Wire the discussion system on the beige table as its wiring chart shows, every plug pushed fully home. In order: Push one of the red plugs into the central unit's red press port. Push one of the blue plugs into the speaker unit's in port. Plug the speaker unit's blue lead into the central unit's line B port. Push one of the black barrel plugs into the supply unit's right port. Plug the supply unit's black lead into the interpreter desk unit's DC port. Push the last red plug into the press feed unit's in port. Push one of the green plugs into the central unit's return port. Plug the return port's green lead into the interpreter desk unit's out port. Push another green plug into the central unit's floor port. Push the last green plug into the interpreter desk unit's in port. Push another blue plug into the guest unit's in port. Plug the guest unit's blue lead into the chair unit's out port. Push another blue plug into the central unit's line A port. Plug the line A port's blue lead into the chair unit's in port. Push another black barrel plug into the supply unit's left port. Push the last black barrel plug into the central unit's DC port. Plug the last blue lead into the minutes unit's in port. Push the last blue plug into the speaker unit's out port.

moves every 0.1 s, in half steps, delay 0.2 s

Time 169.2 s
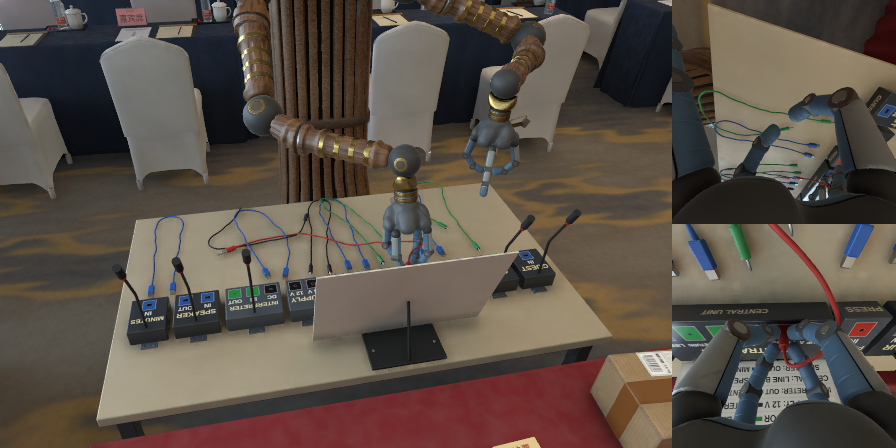C536 R548721509508596472582478447023t500479678i521500679m500521679r478500679e449645577 L615699590500600500595500468023t500522663i646500658m500479663r354500658e657626686

R495436519t500497500m500504500
R492432529i506501500
R489428540
R487428548500498500500i502501500e477486490 L490498503
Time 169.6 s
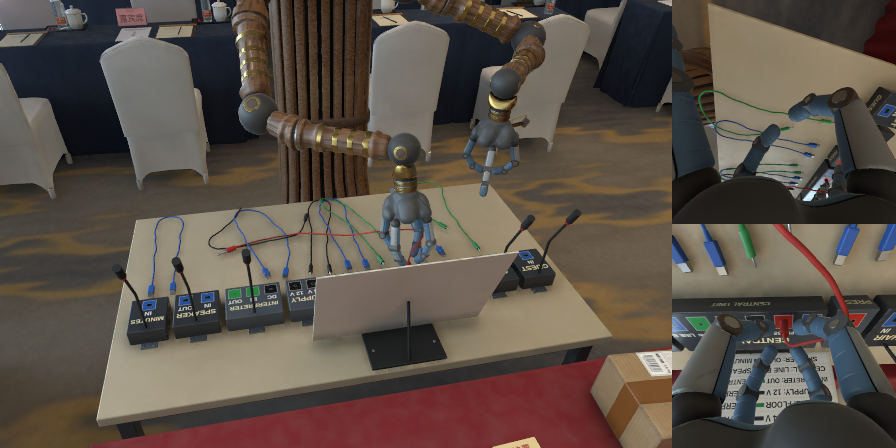C536 R547710512508596472582477447038t500470679i532500679m500528679r471500679e444643575 L615699590500600500595500468023t500522663i646500658m500479663r354500658e657626686

R473444550502486497500i499500501 L456498501500504500500
R459464552505472491500i495500500 L422498499500506500500
R449474552506468489500i494499500 L403500497500506500500
R449474552504468488500 L400500498500506500500
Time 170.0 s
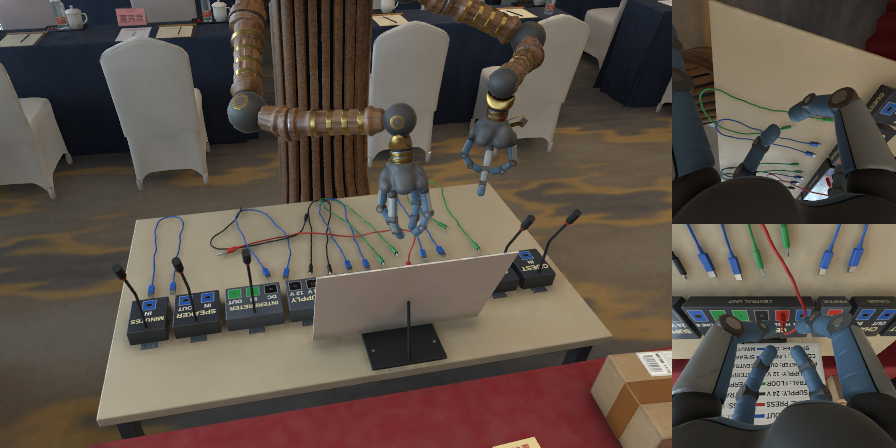C536 R543697522513595473585475454038t500471679i534500679m500528679r471500679e433644575 L609699591500600500594500466023t500522663i646500658m500479663r354500658e656627682

R444476548503466487500i498500500 L403500500500508500500
R435480540503466487500e409518528 L405498501500508500500
R421484529501468488500e403516536 L405498501500506500500
R409490522500470487500e400518546 L404500498500506500500
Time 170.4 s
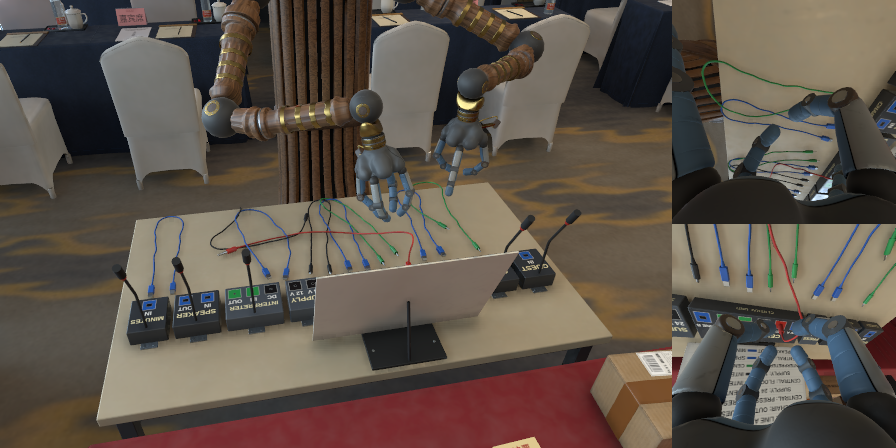C536 R532691533528594479591467476038t500471679i529500679m500528679r471500679e413649581 L588699590500600500592500461023t500522663i646500658m500479663r354500658e652632670

R401492516500472487500 L404500498500508500500
R396494512498472486500 L403498500500508500500
R396494509498470486500 L403498500502506501500
R396494509496470486500 L403500500502506501500
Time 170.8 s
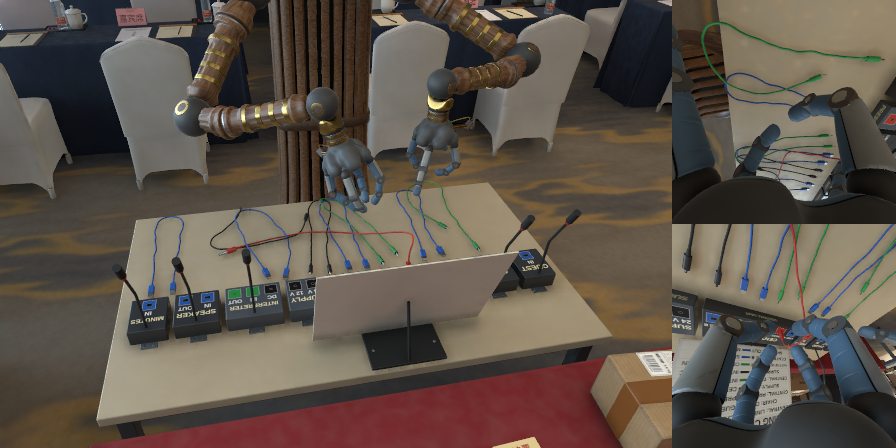C536 R513689537541590485591458497038t500471679i529500679m500528679r471500679e390654594 L567699590501600500590499456023t500522663i646500658m500479663r354500658e644637655

R396492509496472486500e420504569 L404500498499508502500
R396494512497472485500e425500569 L406500500499508502500e455492418
R396494512494472485500 L405500501500506500500e458474411
R396494509492474484500 L406498500499506502500e445486418
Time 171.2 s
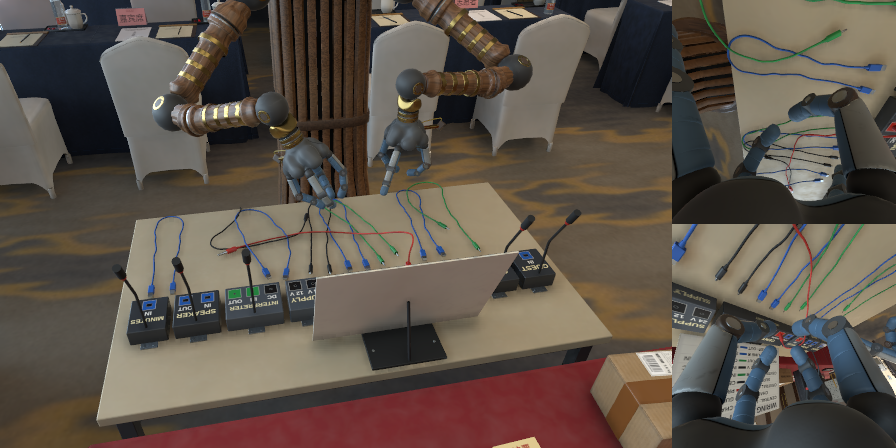C536 R490688540553584492584449518038t500471679i529500679m500528679r471500679e372656610 L545699589500600500588500452023t500522663i646500658m500479663r354500658e634639638

R397494511492474484500 L406498500499508502500
R399494512492474484500 L413500500499508502500
R397494511492474484500 L448500502
R397494511491474483500
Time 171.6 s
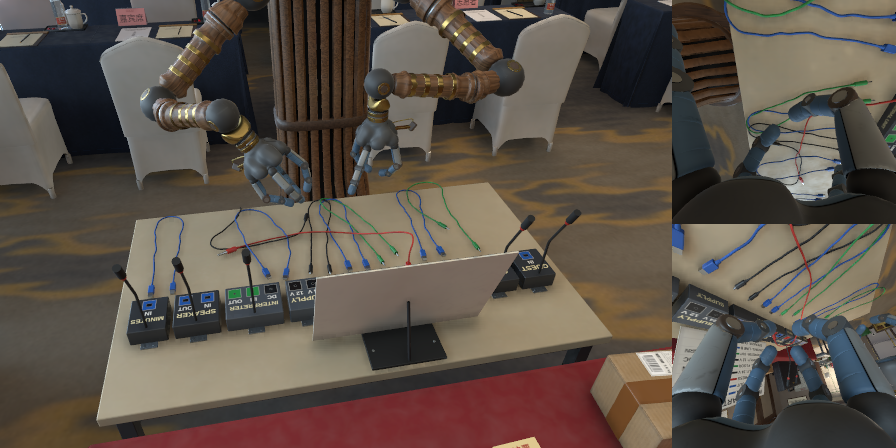C536 R468686542564577498571441537038t500471679i529500679m500528679r471500679e361657627 L524699589501600500585499447023t500522663i646500658m500479663r354500658e620638621

R400494510491476483500 L503498502
R402492512488476483500e480494532
R399494512488476483500e479490527
R397494511489478481500e485492519
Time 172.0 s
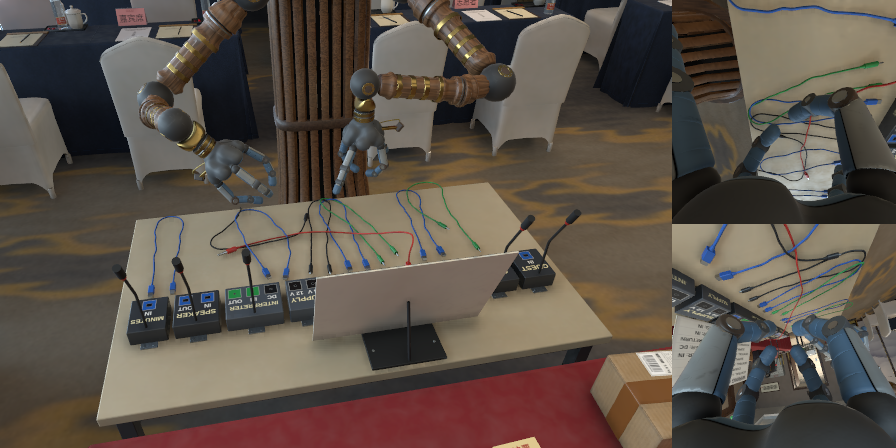C536 R448685544573568505557436552038t500471679i529500679m500528679r471500679e357658635 L520699589500600500584499446023t500522663i646500658m500479663r354500658e618639620

R400494510488478480500e489492511
R400494510488480480500e489488504
R400494510486480482500e490486497
R407494511486482482500e489484491
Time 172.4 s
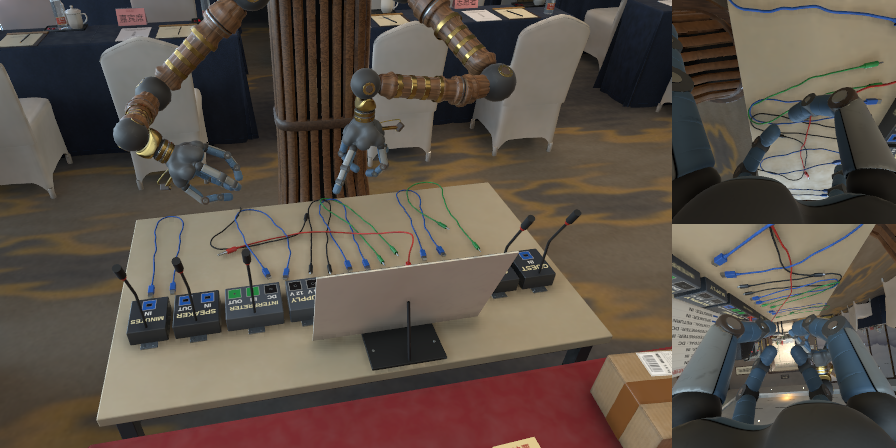C536 R426683547581558511537435567038t500471679i529500679m500528679r471500679e354657642 L520699589500600499584500446023t500522663i646500658m500479663r354500658e618639620

R443496508491488488500
hold
hold
hold
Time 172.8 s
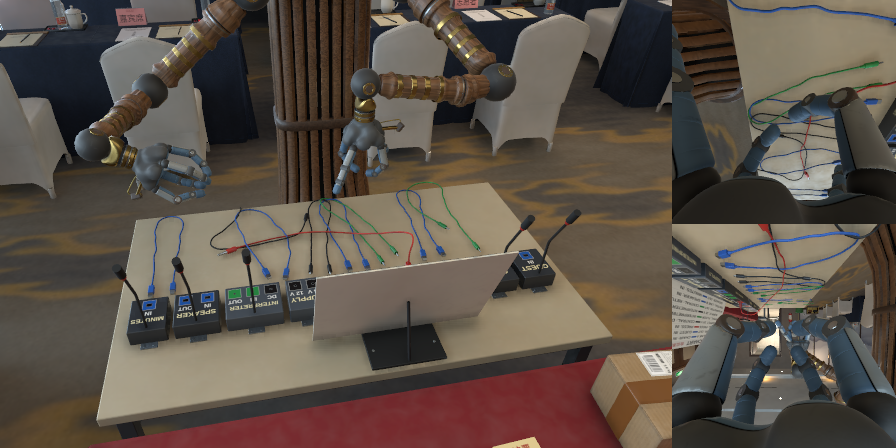C536 R407682549586548516520438576038t500471679i529500679m500528679r471500679e352655642 L520699589500600500584500446023t500522663i646500658m500479663r354500658e619639621

hold
R500498503
L503500502
hold
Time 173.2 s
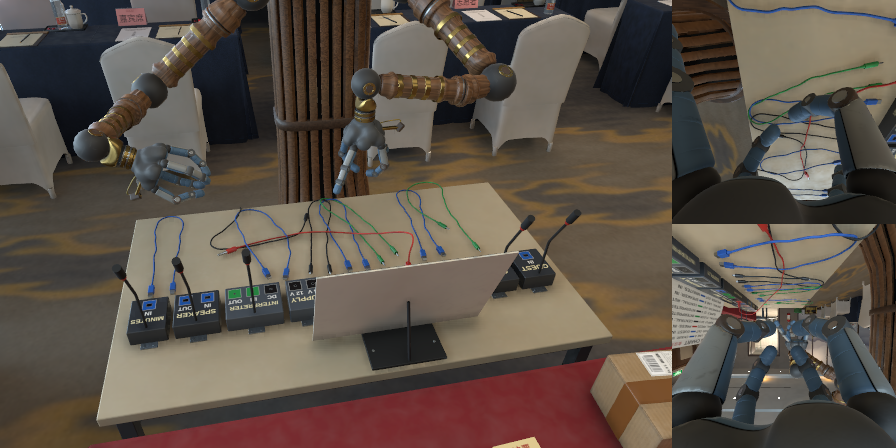C536 R408682549586548517520438576038t500471679i529500679m500528679r471500679e352654642 L520699589500600500584500446023t500522663i646500658m500479663r354500658e619639621

hold
hold
B500498500
B500494500
R500498503 B500487500
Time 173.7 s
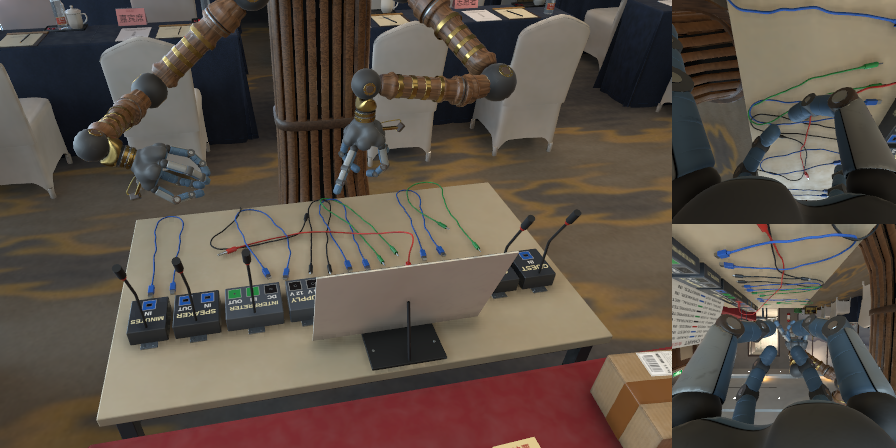C536 R408682549586548517520438576038t500471679i529500679m500528679r471500679e351654642 L520699589500600500584500446023t500522663i646500658m500479663r354500658e619639621

B500479500
B500472500
B500466499
B500460499
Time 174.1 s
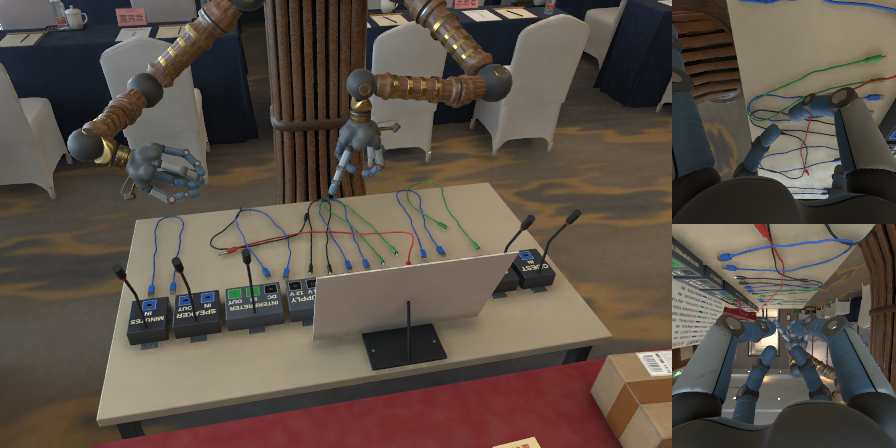C536 R403682548586549517520438576038t500471679i529500679m500528679r471500679e346654641 L515699588500600499584500446023t500522663i646500658m500479663r354500658e613639620

B501455500
B501451500
B500447499
B500444499
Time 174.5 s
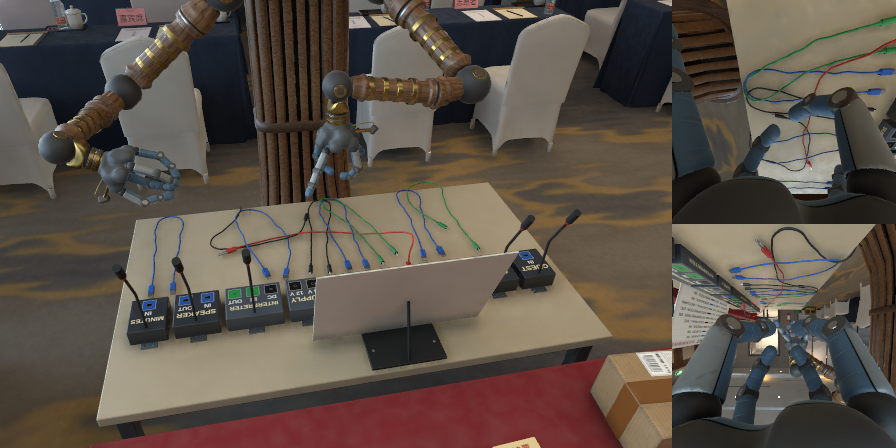C536 R383682544586548517520438576038t500471679i529500679m500528679r471500679e324654636 L495699584500600499584500446023t500522663i646500658m500479663r354500658e591639615

B500442499
B500441499
R503498502 B501441499
B501441499
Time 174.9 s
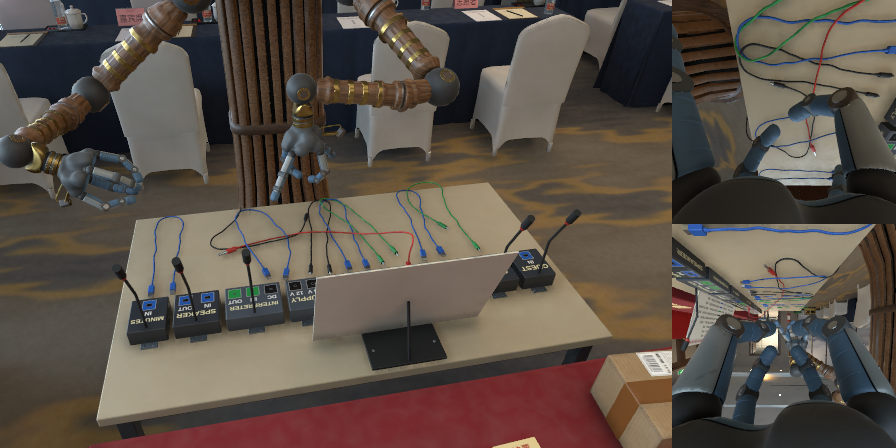C536 R361682540586548516520438576038t500471679i529500679m500528679r471500679e305654633 L473699579500600500584500446023t500522663i646500658m500479663r354500658e572639611

B500442499
B500444499
B500447499
B500451499
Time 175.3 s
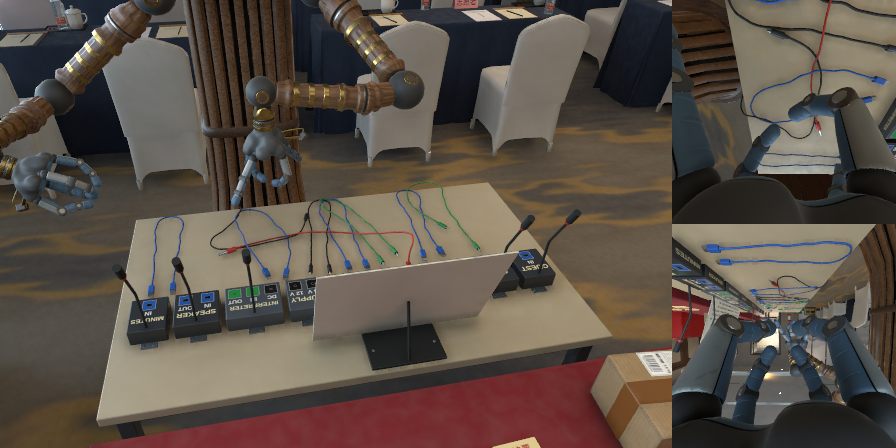C536 R331682534586548516520438576038t500471679i529500679m500528679r471500679e273654627 L444699573500600500584500446023t500522663i646500658m500479663r354500658e540639604

B500456500
B501461500
B501467499
B500473499
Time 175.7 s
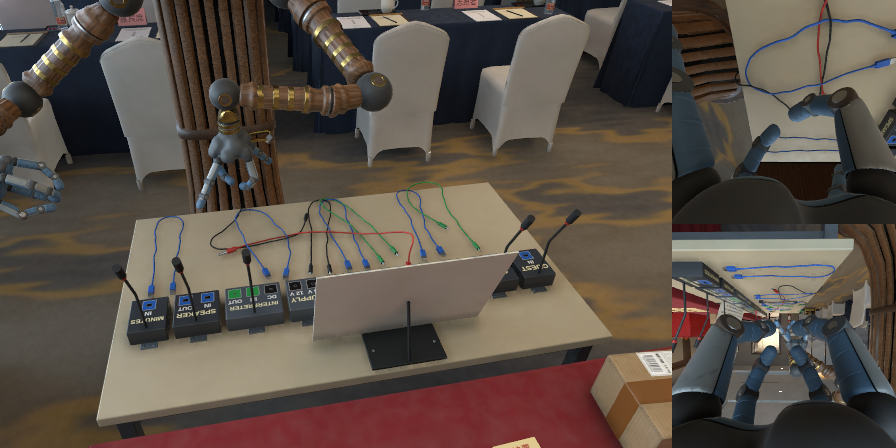C536 R310682530586548516520438576038t500471679i529500679m500528679r471500679e253654623 L423699569500600500584499446023t500522663i646500658m500479663r354500658e520639600

B500479500
B500486500
B500494500
hold
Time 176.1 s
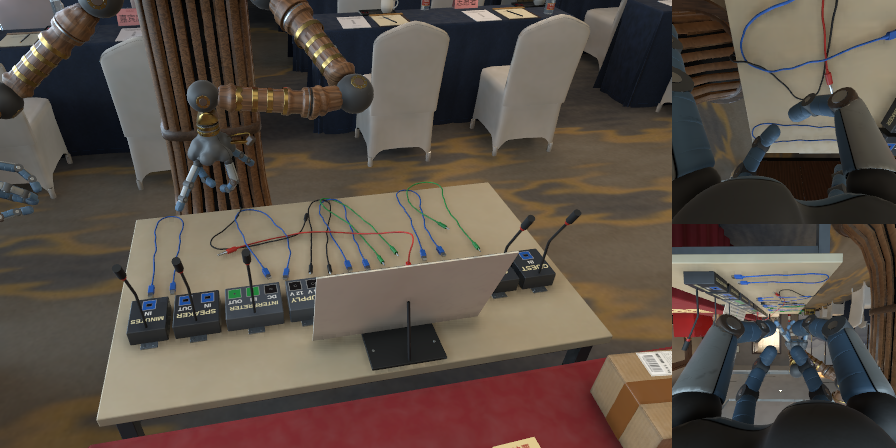C536 R299682528586548516520438576038t500471679i529500679m500528679r471500679e244654622 L412699567500600500584499445023t500522663i646500658m500479663r354500658e511639598

hold
hold
hold
L498530503
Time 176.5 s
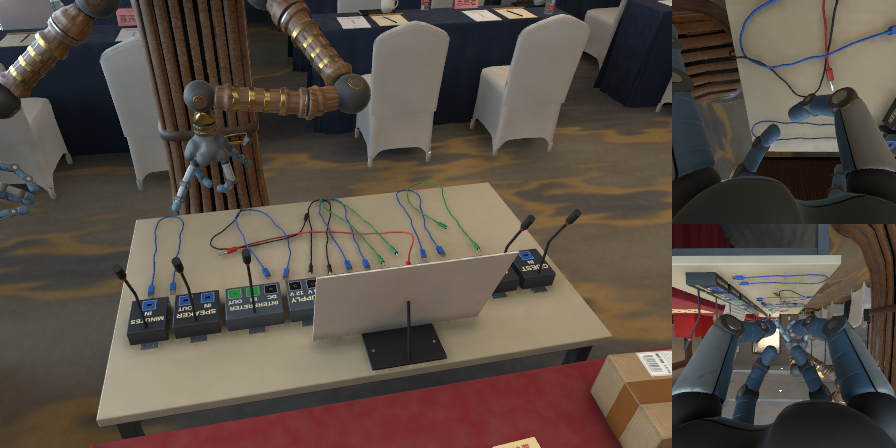C536 R299682528586548516521438576038t500471679i529500679m500528679r471500679e243654621 L412699567500600500584500445023t500522663i646500658m500479663r354500658e511639598

L499562504500498500500
L502572504
L502570504
L500570503
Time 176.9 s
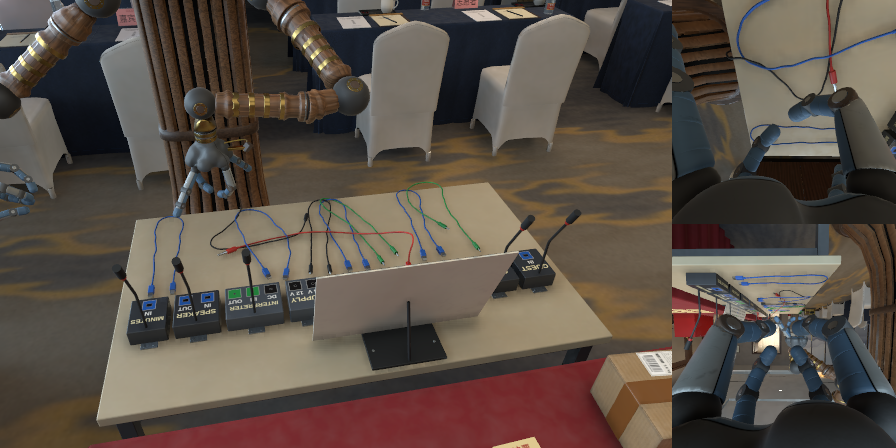C536 R299682528586548516521438576038t500471679i529500679m500528679r471500679e243654621 L411708567500600500584500446023t500522663i646500658m500479663r354500658e510643600

L500566503
L502540501
hold
hold
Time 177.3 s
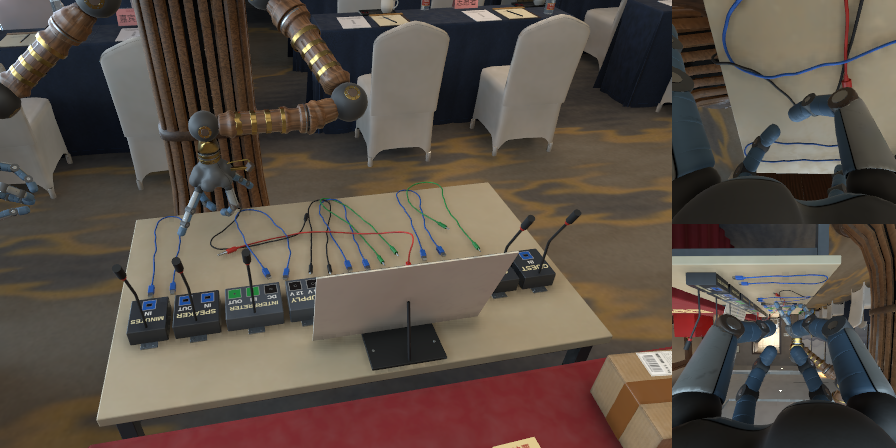C536 R299682528586548516521438576038t500471679i529500679m500528679r471500679e243654621 L411722567500600500584500446023t500522663i646500658m500479663r354500658e509647603

hold
R503498502 L508526506t500497500m500503500
L511552509t500498499m500503498
L511556509t500495497i495500504m500508495r505500504
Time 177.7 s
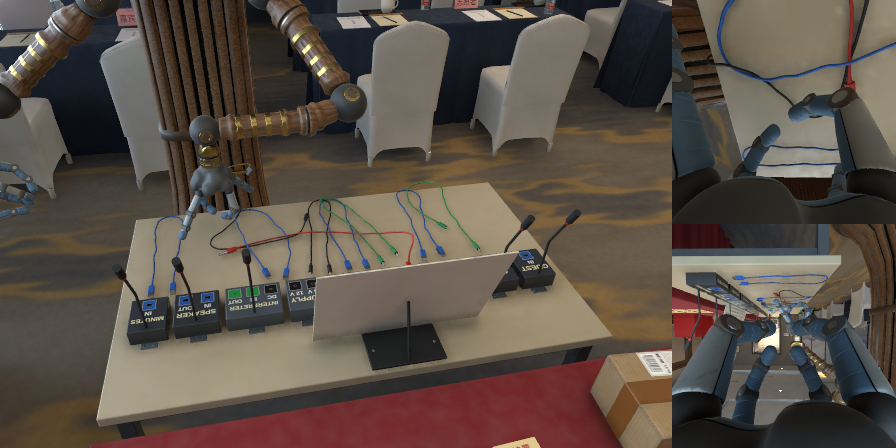C536 R299682528586548516521438576038t500471679i529500679m500528679r471500679e243654621 L411723567500600500584500446023t500522663i646500658m500479663r354500658e509648604

L509546507t500499499i500499500m500502499r499500500
L506538505t500497499i497500502m500504498r503500503
L503528505t500501502i503500498m500497503r497500498
L503516502
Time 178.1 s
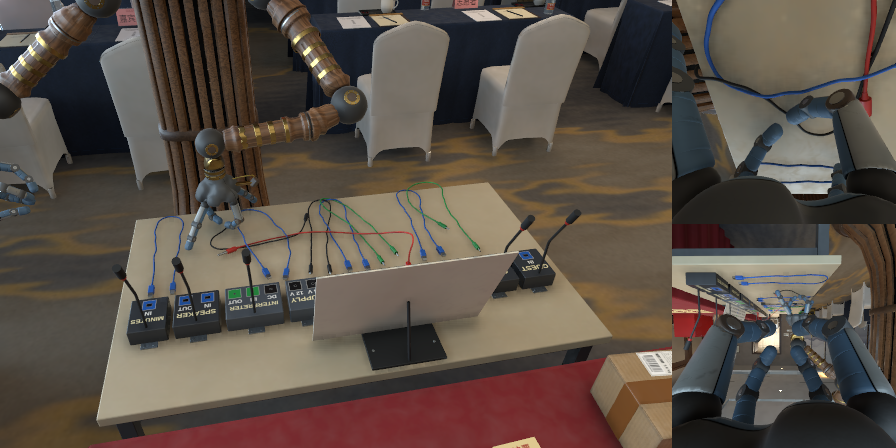C536 R299682528586548516521438576038t500471679i529500679m500528679r471500679e243654621 L413736569500600500584500446014t500518661i644500659m500484660r356500659e509652608

hold
Lt500498503m500502503
hold
Lt500498502
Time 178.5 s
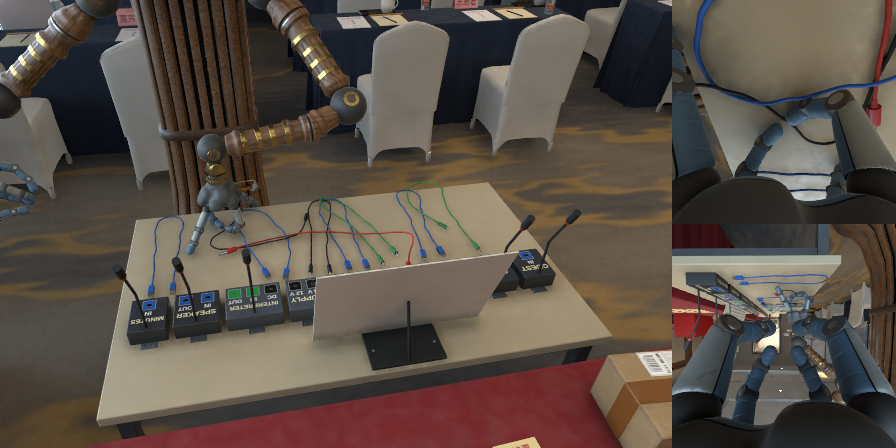C536 R299682528586548516521438576038t500471679i529500679m500528679r471500679e243654621 L414738569500600500584500446012t500516660i646500657m500484660r355500658e509652608

Lt500497502m500503502
Lt500497502m500503502
Lt500497502m500503502
Lt500497502m500503502
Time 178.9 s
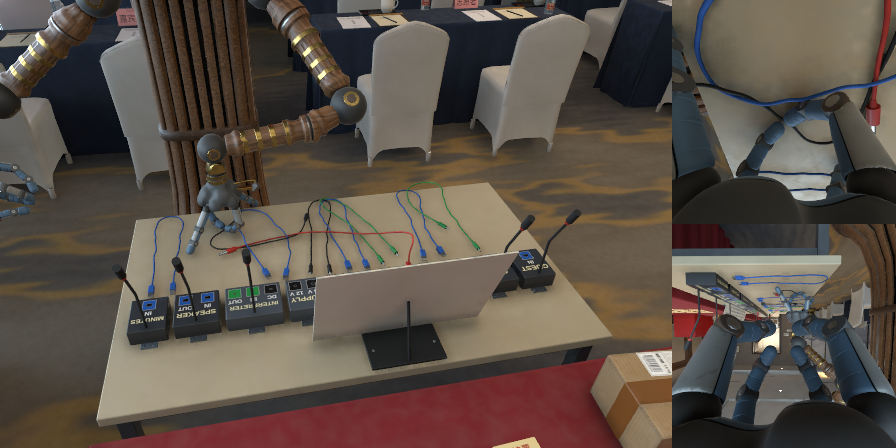C536 R299682528586548516521438576038t500471679i529500679m500528679r471500679e243654621 L414738569500600500584500446003t500511661i646500658m500489661r355500658e509652608

Lt500497501m500503501
Lt500496501m500504502
Lt500498499i499500501m500504498
Lt500493494i496500504m500511491r503500502
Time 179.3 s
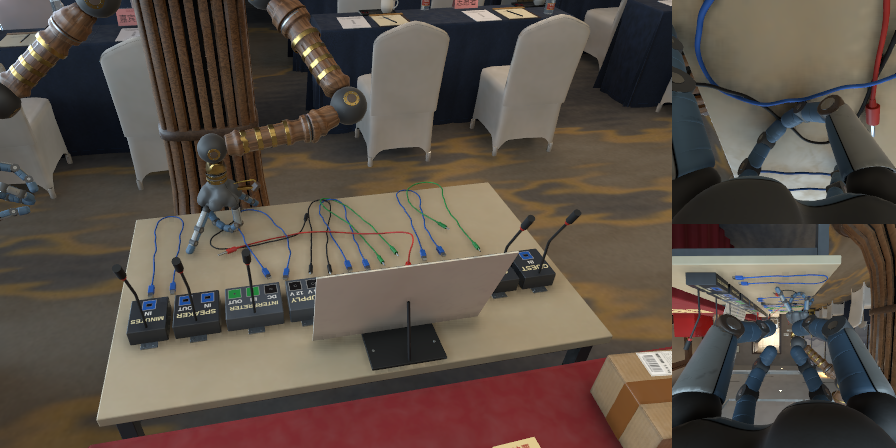C536 R299682528586548516521438576038t500471679i529500679m500528679r471500679e243654621 L414738569500600499584500446000t500509662i646500658m500491662r355500658e509652608

Lt500488490i492500507m500518485r507500506
L498500503t500487490i492500507m500520484r509500507
L492482501i492500507m500519485r507500506
L480466497500506500500i491500507r507500505
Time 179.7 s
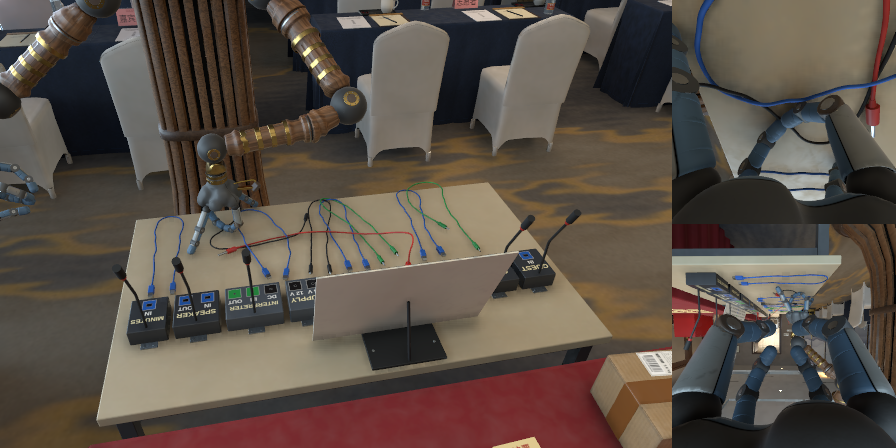C536 R299682528586548516521438576038t500471679i529500679m500528679r471500679e243654621 L414738569500600500584500446000t500508662i642500661m500492662r360500663e509652608

L467454494500514500500i492500505r504500503
L453450491500520500500i495500503r504500502
L445450489500524500500i497500502r504500502
L440448489502524501500i493500504
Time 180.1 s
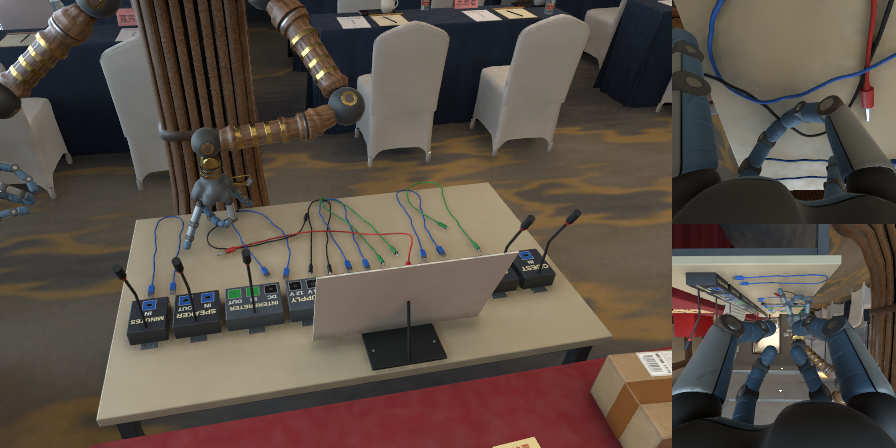C536 R299682528586548516521438576038t500471679i529500679m500528679r471500679e243654621 L409732568500600499581500442000t500508663i632500669m500492663r369500669e506650604

L442448487500524500500i494500503r506500503
L440448489500524500500i496500502r507500504
L440448489500522500500i496500502r507500504
L442448487500522500500i495500502r505500502
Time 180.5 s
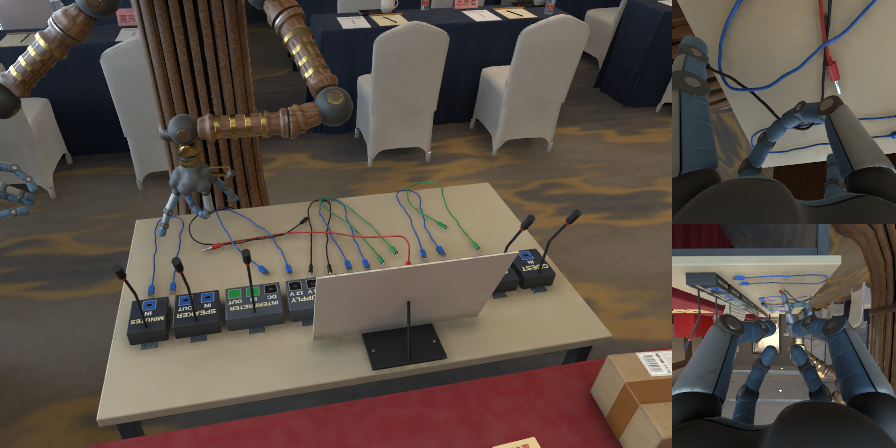C536 R299682528586548516521438576038t500471679i529500679m500528679r471500679e243654621 L396720565500600500569500428000t500508663i624500673m500492663r374500672e496645592

L440450489499524502500e449464452
L440450489499524502500i496500502r502500501
L443448488500522500500i497500501r503500501
L443448488502522501500i497500501
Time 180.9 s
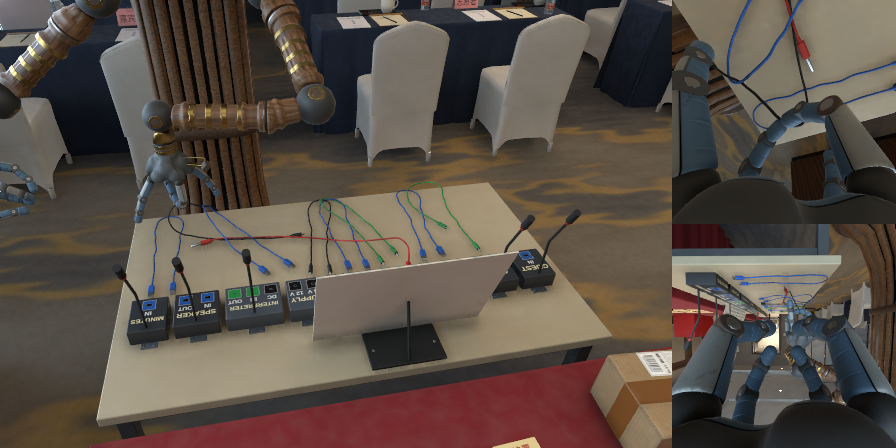C536 R299682528586548516520438576038t500471679i529500679m500528679r471500679e243654621 L382709562500600500555500417000t500508663i619500676m500492663r382500676e485638581

L442450487500524503500
L445464489499522502500
L452490490499518502500
L459524493499512502500
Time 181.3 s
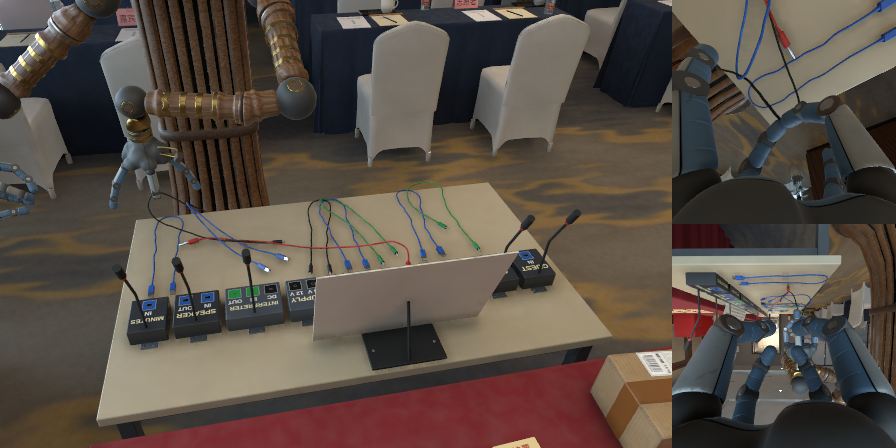C536 R299682528586548516521438576038t500471679i529500679m500528679r471500679e243655621 L367697558500600500537500407000t500508663i615500677m500492663r385500677e469629571

L468554495
L474576497e467528507
L478588495499500502500e469532511
L478594498e468538515
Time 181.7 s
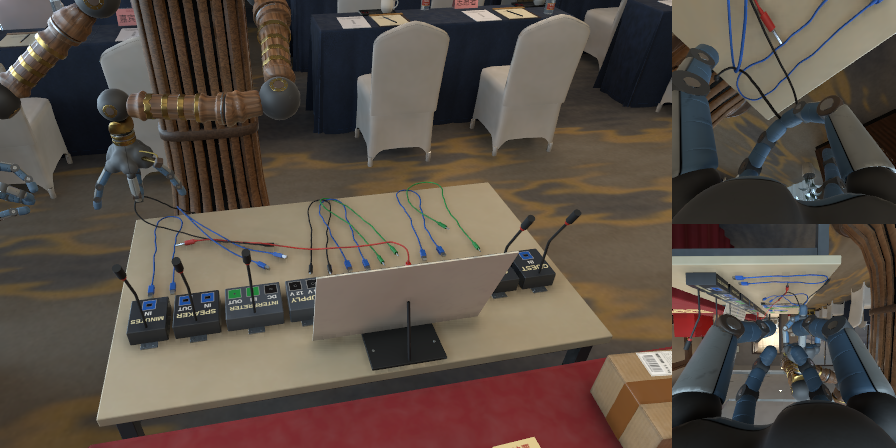C536 R299682528586548516521438576038t500471679i529500679m500528679r471500679e243655621 L358705556501600500530500405000t500508663i615500677m500492663r385500677e461633571

L481592498e469538516
L486584499
L493574499
L497552500t500489490i503500499m500517485r497500499
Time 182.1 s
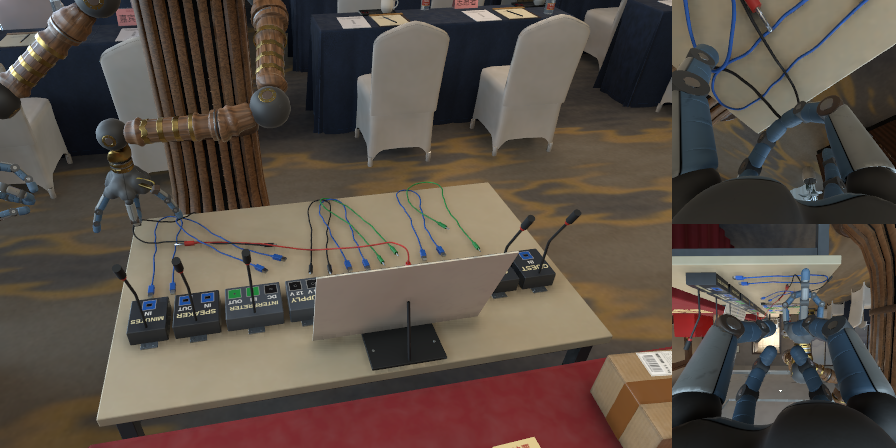C536 R299682528586548516521438576038t500471679i529500679m500528679r471500679e243654621 L354723555501600501530501405000t500508663i615500677m500492663r385500677e455639573

L502522501t500496495i514500493m500507492r486500493
Lt500505499i519500489m500496498r481500489
Lt500508500i522500486m500492500r479500487
Lt500508501i518500487m500492501r482500487
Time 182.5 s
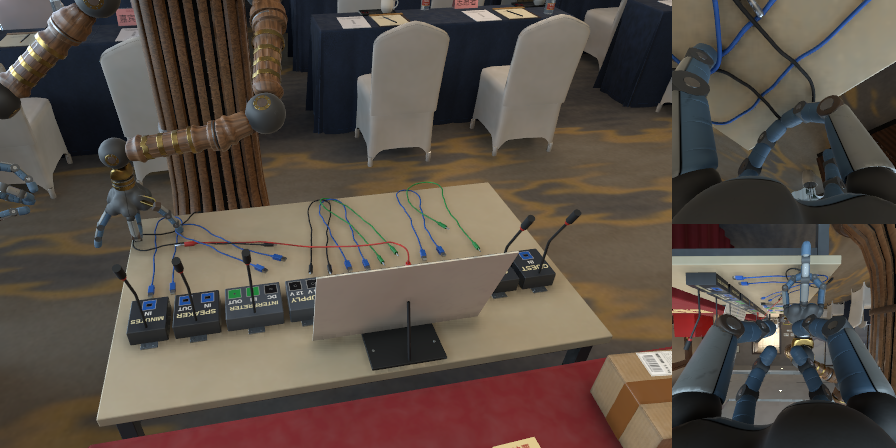C536 R299682528586548516521438576038t500471679i529500679m500528679r471500679e243654621 L352734555501600501530500405000t500508663i619500675m500491663r380500675e452643576

Lm500494502r488500490
Lt500501500i506500495m500498501
Lt500499500
L500476503t500505500m500495500
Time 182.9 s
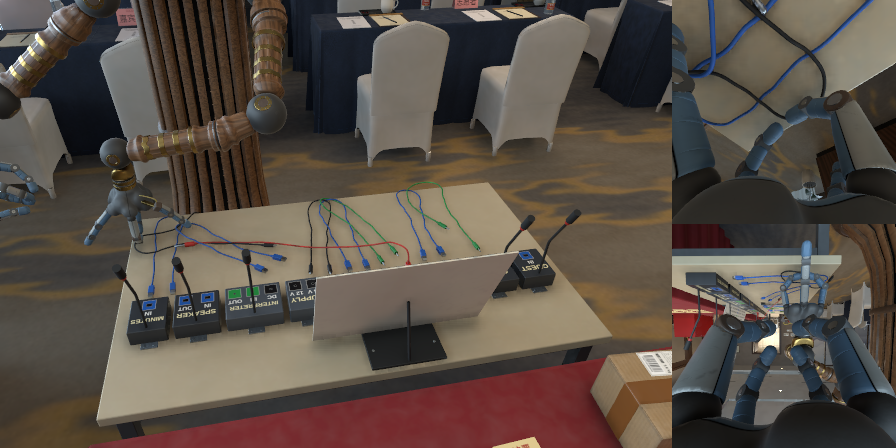C536 R299682528586548516521438576038t500471679i529500679m500528679r471500679e243655621 L353734555500600500530500405014t500517663i644500659m500483662r356500659e453644576

L500434503i501500499m500495500r499500500
L502404501t500504500e506458477
L502396501e503452474
L500420503e499464482
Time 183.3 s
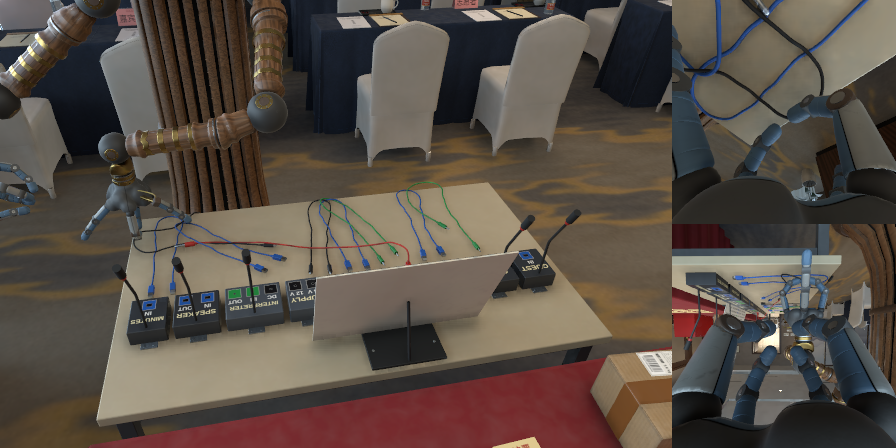C536 R299682528586548516521438576038t500471679i529500679m500528679r471500679e243655621 L353728555500600500530500405021t500521663i645500658m500480662r354500657e454641575

L500462503
hold
hold
hold
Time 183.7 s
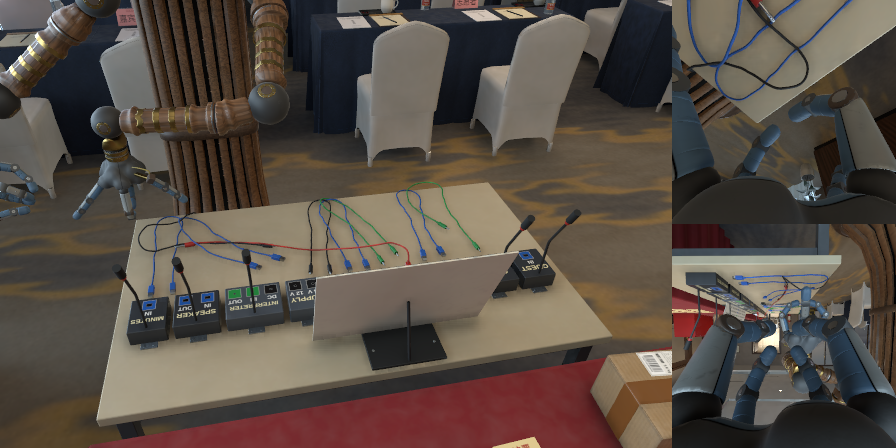C536 R299682528586548516521438576038t500471679i529500679m500528679r471500679e244654621 L353712555500600500530500405024t500522663i646500657m500478663r354500657e456634571

hold
hold
hold
hold
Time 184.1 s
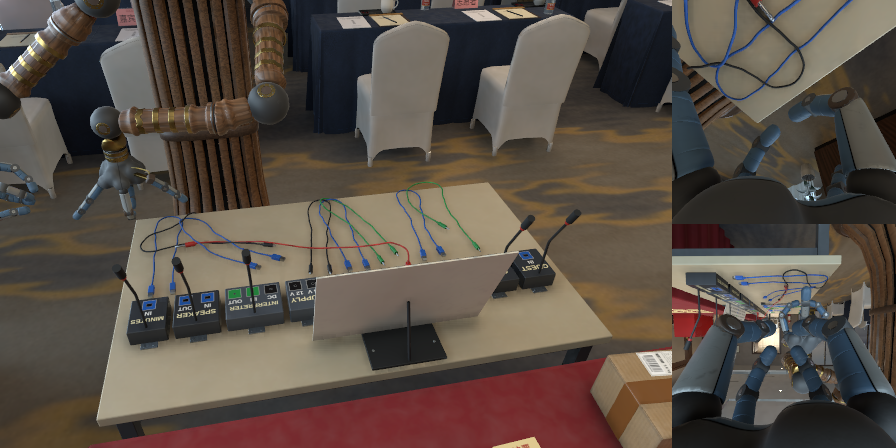C536 R299682528586548516521438576038t500471679i529500679m500528679r471500679e243654621 L353712555500600500530500405024t500522663i646500657m500478663r354500657e456634571

hold
hold
hold
hold
